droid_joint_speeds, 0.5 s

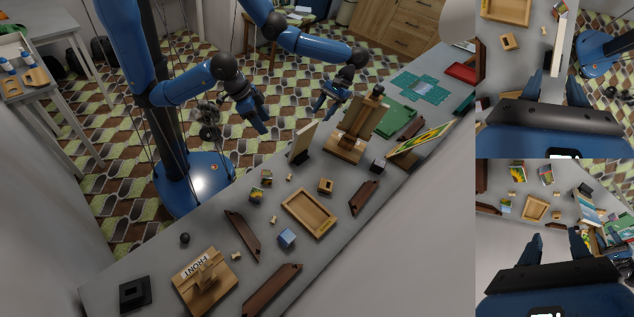R joints -9 -6 133 4 -92 -6, 474 -139 1106, 56 15 -82, -28 96 -1, 52. L joints -1 42 49 26 -101 69, 625 113 1016, -19 -43 -88, -91 41 0, 48. Torso joints 828. Base. Camera 632 -682 1639, -25 56 -79, 89 45 3

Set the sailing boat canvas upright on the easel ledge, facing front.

[0.00, 0.00, 0.00, 0.00, 0.00, 0.00, 0.45, -0.05, -0.01, -0.18, 0.00, 0.20, -0.04, 0.91, 0.000, 0.000, 0.000, 0.000]
